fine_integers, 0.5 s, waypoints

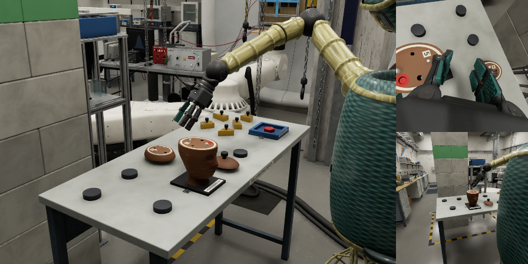R 748 -159 216, 44 41 -80, 67 -74 -1, 49. Base. Camera 229 1157 686, 31 -89 -34, -94 -33 1
74835,-15872,21630,-25903,-9955,-8553,4914,0,0,0

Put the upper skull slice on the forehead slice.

82327,-20092,19729,-29103,-2398,-10165,6709,-2,0,-1
